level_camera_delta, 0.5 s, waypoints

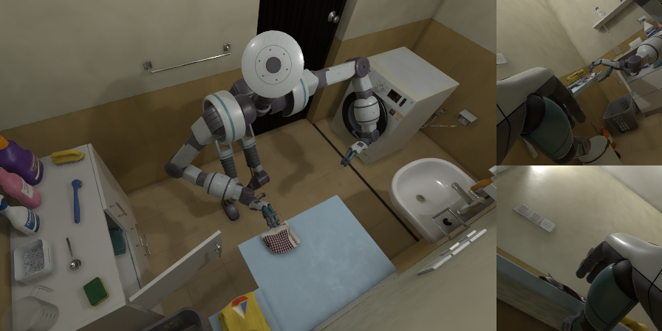R 212 1249 504, 48 20 -85, 10 -98 -17, 72, tips 22 12 154, 30 103 155, 6 106 155. L 703 1289 951, -44 76 -48, 50 65 58, 24, tips 21 -36 153, 30 -80 154, 6 -81 154. Base. Camera 2055, 5 82 57, 100 -6 0

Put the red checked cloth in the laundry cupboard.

R522503461492498495498t500501500i500499500m500497499 L500500500t500500500i500499500 B500500500
